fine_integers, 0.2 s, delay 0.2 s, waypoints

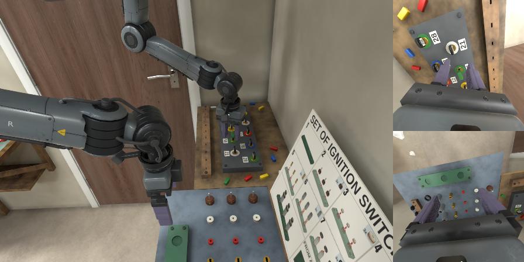R 90 -236 185, 0 0 -100, 0 100 0, 94. L 271 150 67, 1 0 -100, -88 47 -1, 40. Base. Camera 211 -603 652, -8 80 -59, 99 2 -10
9015,-23625,18492,-2,-31415,-1,9400,27075,14951,6692,-16187,26828,-22,4001,0,0,0

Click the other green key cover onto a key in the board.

9019,-23634,18483,0,-31416,2,9400,26077,10373,6599,-9339,29971,-76,4001,-59,-2,0
